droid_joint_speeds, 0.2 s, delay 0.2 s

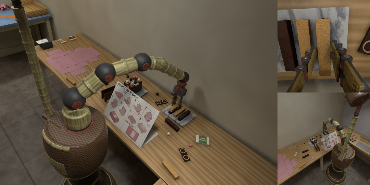R joints 30 56 19 51 0 54 -16, 707 -384 77, 0 0 -100, 24 97 0, 32. Torso joints 312. Base. Camera -511 -721 1222, 66 38 -65, 54 -84 7

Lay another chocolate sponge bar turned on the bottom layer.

[0.00, 0.00, 0.00, 0.01, 0.00, 0.00, 0.00, 0.76, 0.000, 0.000, 0.000, 0.00]
